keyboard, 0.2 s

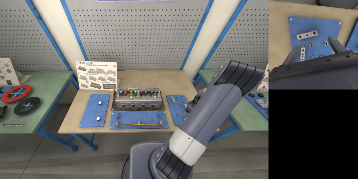R 438 701 374, -3 100 -2, -92 -3 -39, 89. Base. Head 0 48. Camera 778, 0 74 67, 100 0 0

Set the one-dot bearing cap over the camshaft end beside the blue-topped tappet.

> d17 f11 s7 i1 e3 l1
